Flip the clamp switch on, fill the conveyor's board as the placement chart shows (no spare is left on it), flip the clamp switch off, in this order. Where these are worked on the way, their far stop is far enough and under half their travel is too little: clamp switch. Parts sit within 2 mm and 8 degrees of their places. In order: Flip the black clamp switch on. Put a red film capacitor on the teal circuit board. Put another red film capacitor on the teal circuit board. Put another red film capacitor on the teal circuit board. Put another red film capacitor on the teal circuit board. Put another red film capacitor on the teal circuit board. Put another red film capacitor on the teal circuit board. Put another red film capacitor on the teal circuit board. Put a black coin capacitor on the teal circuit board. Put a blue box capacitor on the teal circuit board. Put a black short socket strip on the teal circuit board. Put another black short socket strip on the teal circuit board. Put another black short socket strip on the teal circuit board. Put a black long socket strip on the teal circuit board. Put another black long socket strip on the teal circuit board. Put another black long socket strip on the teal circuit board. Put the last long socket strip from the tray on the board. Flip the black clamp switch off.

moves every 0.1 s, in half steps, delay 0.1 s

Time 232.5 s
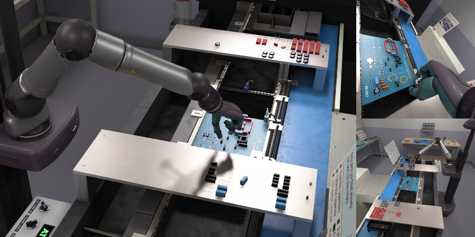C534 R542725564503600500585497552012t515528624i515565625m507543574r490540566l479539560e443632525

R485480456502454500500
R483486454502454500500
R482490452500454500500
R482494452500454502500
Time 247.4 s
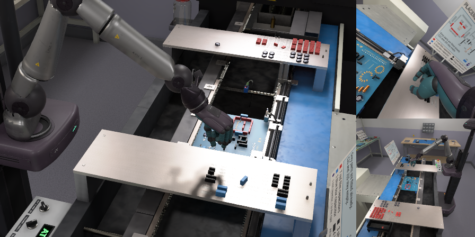C534 R535721542503600499595497469005t515532624i515562625m507543574r491541566l479539559e435618561

R475516431
R483524456500502500500
R491520481
hold
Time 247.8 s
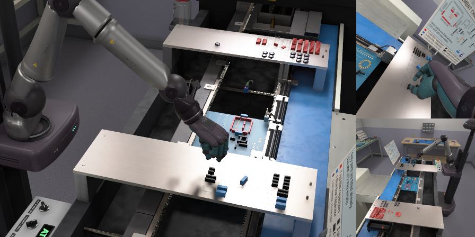C534 R531723530503600499593497463005t515532624i515562625m507543574r491541566l479539559e435618557

hold
R498500498
hold
R498500498t501496500i500504500
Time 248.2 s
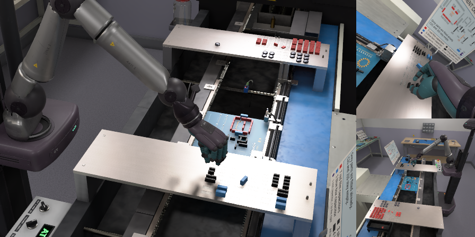C534 R531725529503600499593497462005t515532624i515562625m507543574r491541566l479539559e436618557

R496508499
R494518499t500497500
R494526499
R496526499
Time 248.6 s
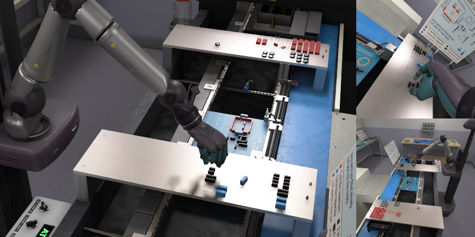C534 R530727529502600499593497462011t515528624i515565625m507543574r491541566l479539559e437619557

R498520498
R498516498
hold
hold
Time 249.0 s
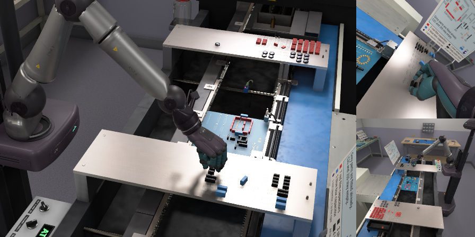C534 R530730529502600499593497462011t515528624i515565625m507543574r491541566l479539559e439620557

hold
Rt500505500i500495500
hold
Ri500494500
Rt500499500i500498500
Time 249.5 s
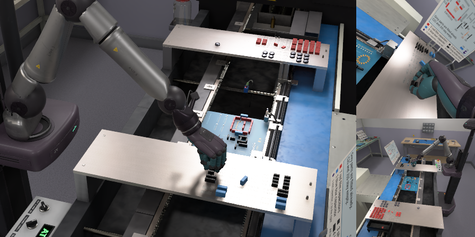C534 R530731529503600499593497462006t515532624i515562626m507543574r491541566l479539559e439620557

Rt501504499i501495498
Rt501506498i501494498m500500497r499500497l500501498
Rt501507498l501500497
R498494500m500500497r500500497l501500497
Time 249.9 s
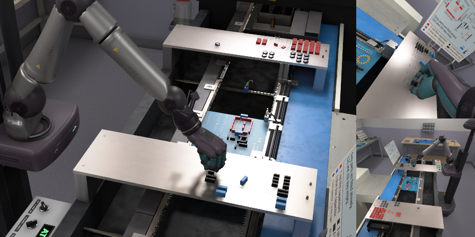C534 R530731529503600499593497462005t515532624i516560625m507544572r490541564l479539558e439620557

R498488500t500506499m500500497r500500497l500500498
R498470500t500505499i501494498m500500497l500501498
R499456504m500500497r500501498
R509450531
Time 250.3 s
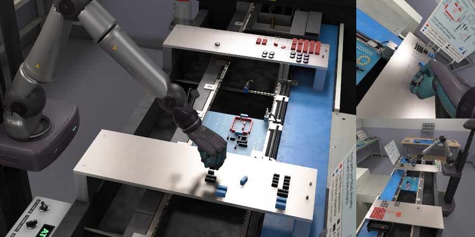C534 R530728529503600499593497462005t515532624i516560625m507544568r490541561l479540555e438620557

R518456564m500500498r500501498l500501499
R529470595
R531484611
R534492616
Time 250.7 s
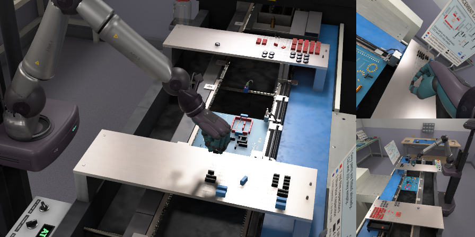C534 R534721541503600499593497462005t515532624i516560625m507544566r490542559l478541554e436618563

R534498618e517516568
R534502618e520522566
R534512618e523526567
R534524614e529534570
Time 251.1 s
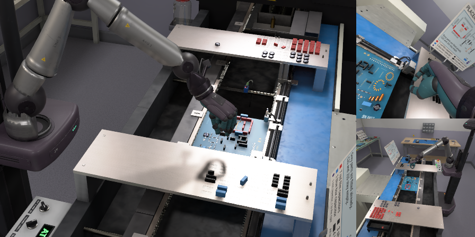C534 R540721561502600499593497462005t515532624i516560625m507544566r490542559l478541554e438620575

R533538610e533542572
R530554603e537550571
R527568597e539558571
R526578589e539564569
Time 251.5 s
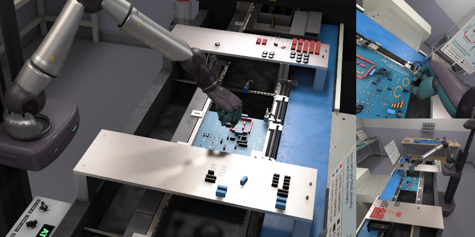C534 R547730583502600499593497462005t515532624i516560625m507544566r490542559l478541554e445630590

R525584581500498498500
R518584566
R511578547
R506566527
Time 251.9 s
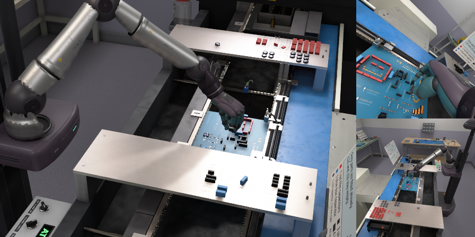C534 R550743594502600498593497463005t515532624i516560625m507544566r490542559l478541554e450638599

R502550510
R498530502
hold
hold
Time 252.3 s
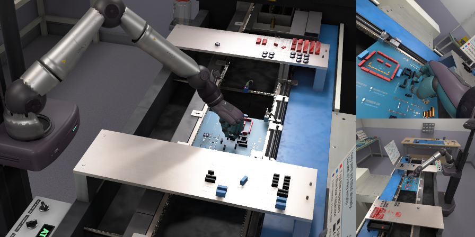C534 R551752597503600498593497463005t515532624i516560625m507544566r490542559l478541554e453645603

hold
R500504498500496500500
R500508498500492500500
R500512500
R498512500
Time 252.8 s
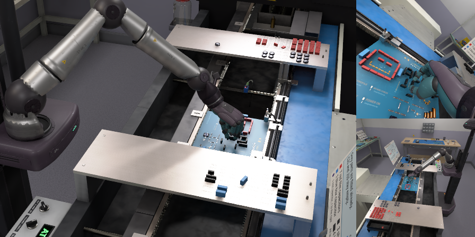C534 R551753597503600498594497466005t515532624i516560625m507544566r490542559l478541554e454646603

R496510501
R496506501
R498504498
hold
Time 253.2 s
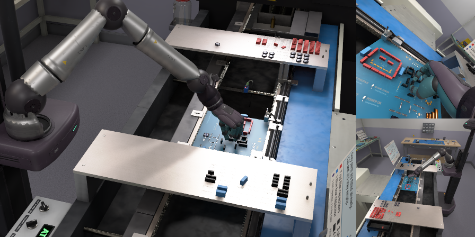C534 R551755597503600499594497466005t515532624i516560625m507544566r490542559l478541554e454647603

R499502496
hold
hold
R500498498
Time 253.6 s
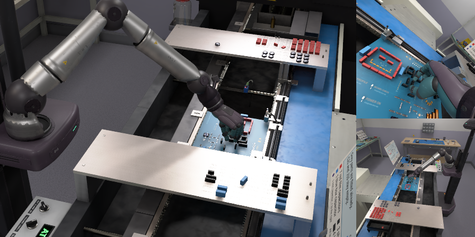C534 R551755597503600499594497466005t515532624i516560625m507544566r490542559l478541554e455647603

hold
R498498500
hold
R496498501
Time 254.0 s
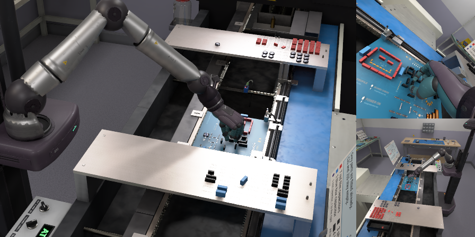C534 R551755597503600499594497466005t515532624i516560625m507544566r490542559l478541554e455647603

R494498499
Rt500506498i500496499
R495498497
hold
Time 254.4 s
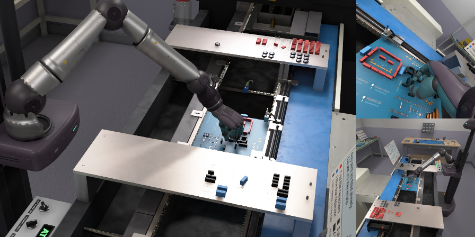C534 R551755597503600499594497466005t515532624i515561625m507544566r490542559l478541554e455647604

R499498496
R500498498
R500500500
R498502500
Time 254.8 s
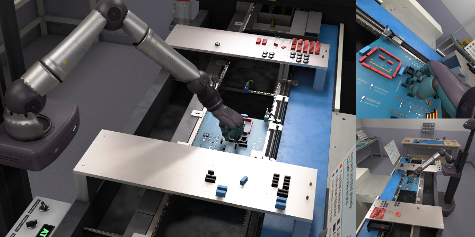C534 R551755597503600499594497466005t515533624i515561625m507544566r490542559l478541554e455647603

hold
hold
hold
hold
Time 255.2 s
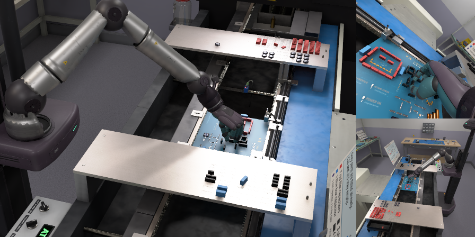C534 R551756597503600499594497466005t515533624i515561625m507544566r490542559l478541554e455648604

R498500498t501504499
Rt500501500i500498500
Rt500499500i500501500
Rt500497500i500503500
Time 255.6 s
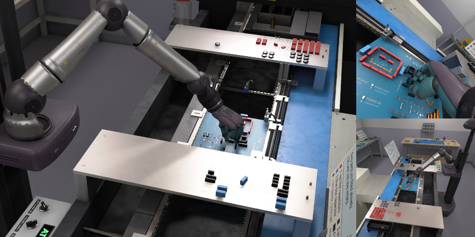C534 R551756597503600498594497466005t515532624i515561626m507544566r490542559l478541554e455648604

R498492498
R498484498
R498468498i500502500m500500502r500500502l500500502
R495450495r500498503l500499504
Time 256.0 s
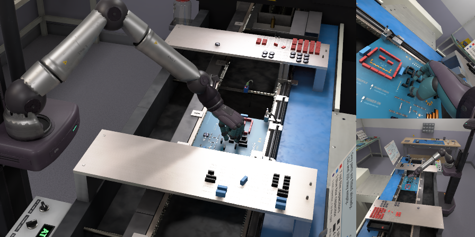C534 R551755597503600499594497466009t515530624i515564626m507544566r490542559l478541554e455647603

R490428475t500499501r500498504
R482412452500498500500m499500502r500498503l501499503
R477404429r500500502
R473404415500496500500m500500502r500500502
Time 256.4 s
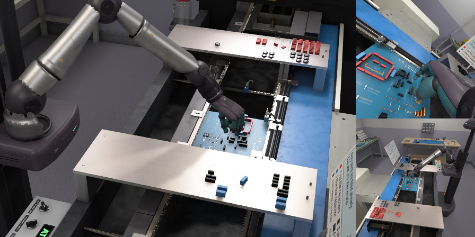C534 R550743592503600499594497467011t515529625i516566626m506544569r490539563l479539558e451640599

R470410408m500500502l500500501
R469416402500496502500m500500502r500500502
R465428394m500500502
R464440386500496500500m500500502
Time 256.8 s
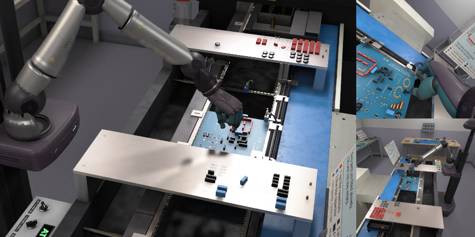C534 R545727576503600499595497469011t515529625i516566626m506543571r490540565l479539559e444627585

R461460380m500500502
R461476377500496500500m500500502
R460488375
R460494373502496500500
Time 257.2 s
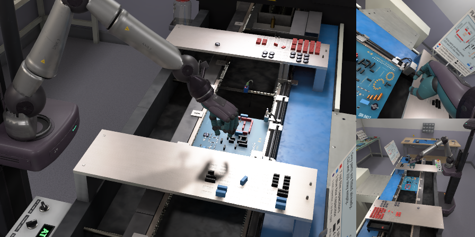C534 R539721555503600499596497471011t515529625i516566626m506543573r490540566l479539559e438620570

R460498373
R460500373
R464502382500498500500
R468506398
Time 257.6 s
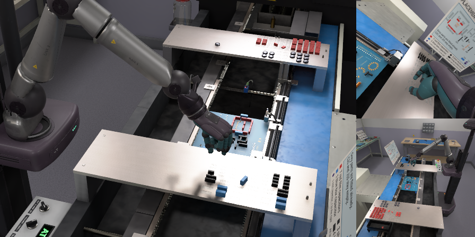C534 R533721534503600499596497472011t515529625i516566626m507543574r490540566l479539559e435618555

R477516429
R483524458
R491522481
hold
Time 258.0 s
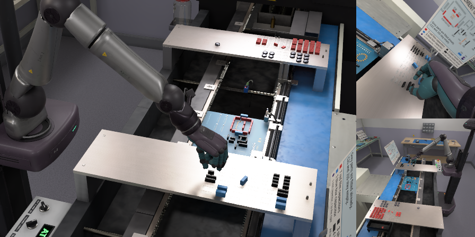C534 R529724522503600499596497473011t515529625i516566626m507543574r490540566l479539559e433618544

hold
R498498500
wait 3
R498498500
hold
hold
Rt500494500i499506500
R498500500
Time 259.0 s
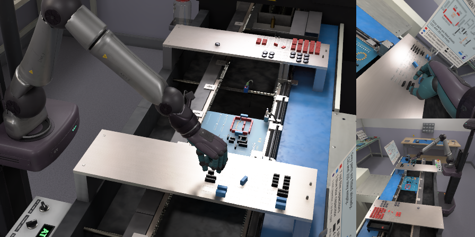C534 R530725521503600499596497473011t515529625i516566626m507543574r490540566l479539559e433619543

hold
Ri500501500
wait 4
R498502498
R496512499
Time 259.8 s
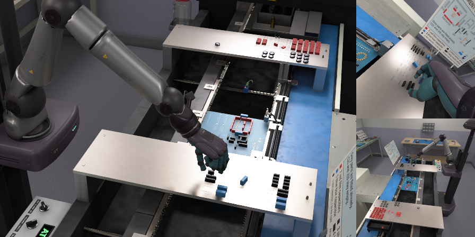C534 R530725521503600499596497473019t515523625i515571626m507543574r490540566l479539559e434619543

R496520499
R496526499
R498524500
R498520500
